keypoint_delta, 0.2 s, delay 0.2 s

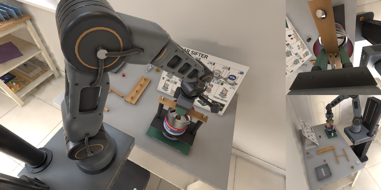R 186 499 335, 0 100 -1, -47 0 -88, 36. Base. Camera 741, 4 78 62, 100 -5 0

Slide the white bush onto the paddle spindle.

R500495500505500509495500491 B500500500
